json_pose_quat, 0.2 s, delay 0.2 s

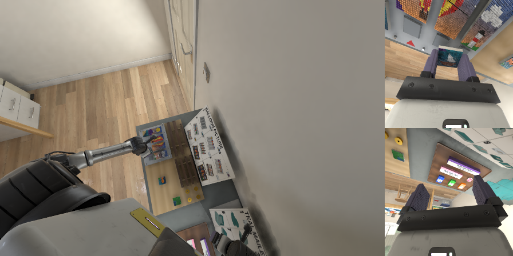R 74 -210 1077, -20 7 -98, -7 -100 -6, 94. L 198 379 894, 0 0 -100, -36 -93 0, 44. Base. Camera 207 31 1795, 30 20 -93, 56 -83 0
{"right": {"position": [0.074, -0.210, 1.077], "rotation": [0.033, -0.994, 0.031, 0.104], "gripper": 0.094}, "left": {"position": [0.198, 0.379, 0.894], "rotation": [0.000, -0.983, 0.182, -0.001], "gripper": 0.044}, "base": [0.000, 0.000, 0.000]}

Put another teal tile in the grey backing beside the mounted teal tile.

{"left": {"position": [0.254, 0.441, 0.878], "rotation": [0.000, -0.943, 0.333, -0.001], "gripper": 0.035}}
